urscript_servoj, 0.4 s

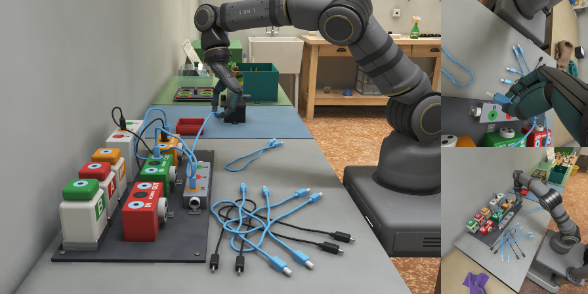R joints -12 37 -49 72 -142 -102 -3, 483 -103 164, 36 0 -93, -76 58 -29, 8, tips 12 26 104, 18 47 105, 4 46 105. Torso joints 519. Base. Camera 476 863 415, 0 -94 -33, -100 0 0
servoj([-0.2024, 0.6493, -0.8515, 1.2596, -2.4698, -1.7824, -0.0484])
rq_move(231)
set_thumb([0.012, 0.026, 0.104])
set_index([0.018, 0.047, 0.105])
set_middle([0.004, 0.046, 0.105])
set_torso([0.519])
set_base([0.000, 0.000, 0.0000])

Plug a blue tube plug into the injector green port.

servoj([-0.2084, 0.3971, -0.8341, 1.6349, -2.0995, -1.4715, -0.0547])
rq_move(255)
set_thumb([0.014, 0.041, 0.099])
set_index([0.017, 0.036, 0.101])
set_middle([0.004, 0.042, 0.103])
set_base([0.000, 0.000, 0.0001])
